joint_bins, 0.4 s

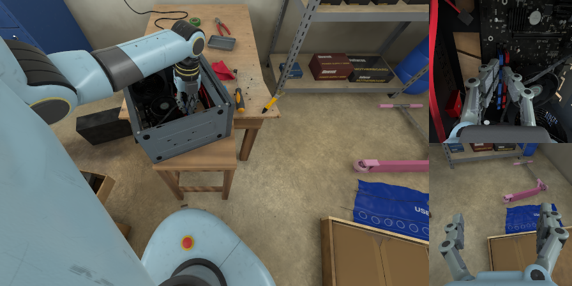R joints -3 13 95 36 -29 138, 526 -268 615, 83 21 -52, 36 -91 21, 104. L joints 7 22 81 19 -91 -115, 354 405 508, -15 4 -99, -92 37 16, 5. Torso joints 323. Camera 127 47 980, 36 36 -86, 70 -71 0

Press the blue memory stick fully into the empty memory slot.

128 128 128 128 128 128 255 129 127 127 126 127 128 29 128
